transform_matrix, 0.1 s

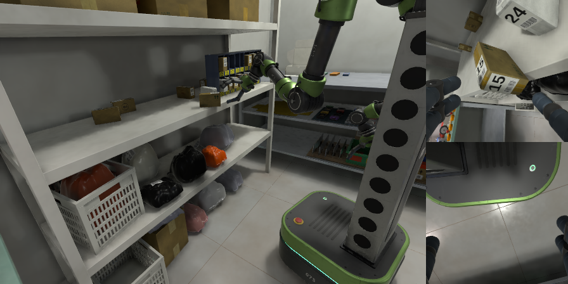R 32 -219 525, 0 0 -100, 100 0 0, 126, tips 0 -75 146, 12 74 147, -12 74 147. L 567 242 880, 41 84 -35, 10 -43 -90, 80, tips 0 49 145, 12 -48 146, -12 -48 147. Base. Camera -274 957 1114, 74 -53 -41, -61 -79 -6
right matrix: 0.001 1.000 -0.001 0.032 1.000 -0.001 0.000 -0.219 0.000 -0.001 -1.000 0.525; gripper: 0.126; thumb: 0.000 -0.075 0.146; index: 0.012 0.074 0.147; middle: -0.012 0.074 0.147
left matrix: 0.908 0.096 0.408 0.567 -0.333 -0.426 0.841 0.242 0.254 -0.900 -0.355 0.880; gripper: 0.080; thumb: 0.000 0.049 0.145; index: 0.012 -0.048 0.146; middle: -0.012 -0.048 0.147
base: 0.000 0.000 0.000

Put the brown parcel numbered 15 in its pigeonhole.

right matrix: 0.001 1.000 -0.002 0.032 1.000 -0.001 0.000 -0.219 0.000 -0.002 -1.000 0.525
left matrix: 0.854 0.004 0.521 0.563 -0.513 -0.172 0.841 0.242 0.093 -0.985 -0.145 0.862; middle: -0.012 -0.048 0.146
